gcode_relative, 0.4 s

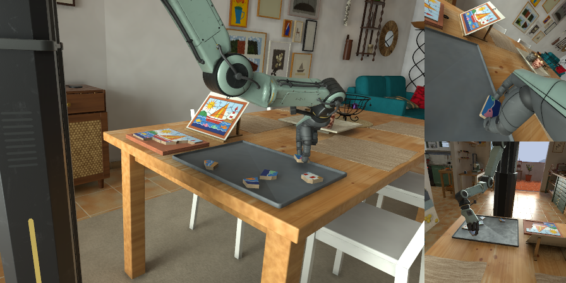R 663 154 48, 0 0 -100, 39 92 0, 31, tips 20 21 149, 20 90 150, 8 54 76, -13 51 67. Base. Camera -23 -691 371, 36 89 -27, 93 -36 5

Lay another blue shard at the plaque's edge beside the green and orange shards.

G91 G1 X-0.4 Y0.2 Z29.9 A0.0 B0.0 C0.0 S16.3
